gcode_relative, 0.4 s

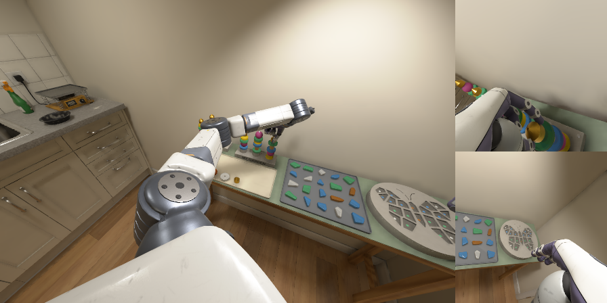R 477 31 424, 0 0 -100, 100 0 0, 96, tips 15 -12 123, 21 106 124, 4 106 125, -13 107 122, -28 104 102. L 591 534 164, 1 0 -100, -2 -100 0, 4, tips 0 -33 124, 30 -58 126, 7 -45 69, -10 -42 62, -22 -40 56. Base. Head 63 40. Camera 89 76 609, 35 68 -64, 89 -46 0

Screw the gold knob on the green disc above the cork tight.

T2 G91 G1 X0.0 Y0.0 Z0.0 A0.0 B0.0 C0.0 S17.4
T2 M100 (thumb) 10.0 8.8 -0.1
T2 M100 (index) -9.9 -9.4 -0.6
